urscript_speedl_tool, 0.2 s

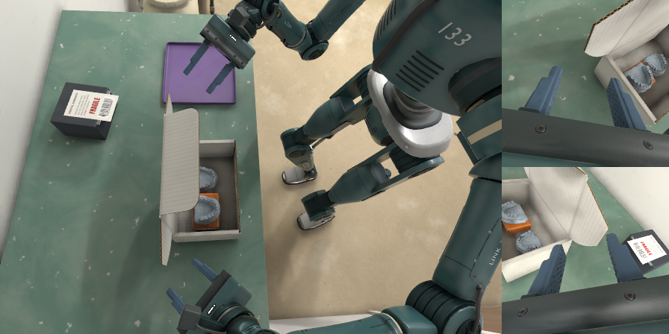R -67 534 408, -60 42 -68, -78 -50 38, 49. L -70 584 5, -59 65 48, 63 -1 78, 54. Base. Camera 744, 8 93 36, 100 -8 0

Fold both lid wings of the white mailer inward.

speedl(in_tool([-0.121, -0.009, 0.033, 0.06, -0.63, 1.39]), a=5) # right
rq_move(130) # right
speedl(in_tool([0.000, 0.000, 0.000, 0.00, 0.00, 0.00]), a=5) # left
rq_move(129) # left
set_base([0.000, 0.000, 0.00])
